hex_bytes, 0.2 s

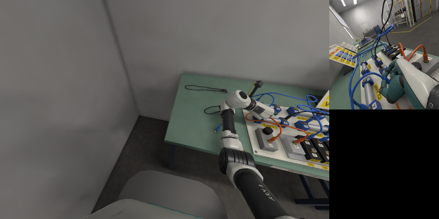R 563 477 399, 76 47 45, 51 0 -86, 1, tips 17 35 105, 18 57 108, 7 45 62, -11 43 56, -22 42 51. Base. Head 12 48. Camera 575, -1 77 64, 100 1 0

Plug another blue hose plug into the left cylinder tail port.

800800800800800800FFF800800800800800800800800800800800800800800800800800800800800
